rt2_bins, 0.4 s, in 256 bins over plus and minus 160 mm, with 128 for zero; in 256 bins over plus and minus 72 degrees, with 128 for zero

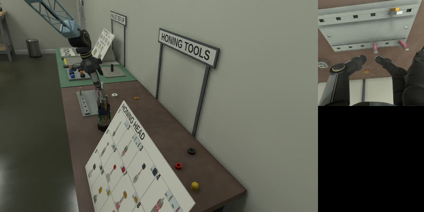R 828 7 106, 24 -17 -96, 70 71 6, 24, tips 0 -25 176, 30 122 159, 0 22 178, -30 122 160. Camera 15 -759 580, 80 36 -48, 45 -89 9

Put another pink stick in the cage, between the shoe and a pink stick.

0 136 138 117 124 125 143 215 128 128 128 128 128 128 128 128 128 128 128 128
